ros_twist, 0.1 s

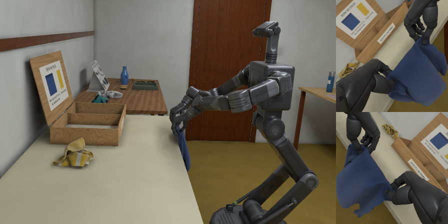R 510 -89 876, 6 3 -100, 91 40 7, 0, tips 29 44 122, 21 59 127, 8 49 125, -12 47 121, -28 49 110. L 511 86 876, 6 -3 -100, -91 41 -6, 0, tips 21 -48 120, 19 -64 127, 5 -57 126, -13 -51 122, -27 -53 109. Base. Camera 730 1899 1447, -8 -97 -24, -100 7 5

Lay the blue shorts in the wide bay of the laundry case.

right_twist: {linear: {x: 0.064, y: 0.000, z: -0.011}, angular: {x: 0.03, y: -0.05, z: 0.01}}
right_gripper: {position: 0.000}
right_thumb: {thumb_x: 0.000, thumb_y: 0.000, thumb_z: 0.000}
right_index: {index_x: 0.000, index_y: 0.000, index_z: 0.000}
right_middle: {middle_x: 0.000, middle_y: 0.000, middle_z: 0.000}
right_ring: {ring_x: 0.000, ring_y: 0.000, ring_z: 0.000}
right_little: {little_x: 0.000, little_y: 0.000, little_z: 0.000}
left_twist: {linear: {x: 0.062, y: 0.000, z: -0.005}, angular: {x: -0.01, y: -0.03, z: -0.01}}
left_gripper: {position: 0.000}
left_thumb: {thumb_x: 0.000, thumb_y: 0.000, thumb_z: 0.000}
left_index: {index_x: 0.000, index_y: 0.000, index_z: 0.000}
left_middle: {middle_x: 0.000, middle_y: 0.000, middle_z: 0.000}
left_ring: {ring_x: 0.000, ring_y: 0.000, ring_z: 0.000}
left_little: {little_x: 0.000, little_y: 0.000, little_z: 0.000}
cmd_vel: {linear: {x: 0.000, y: 0.000}, angular: {z: 0.00}}
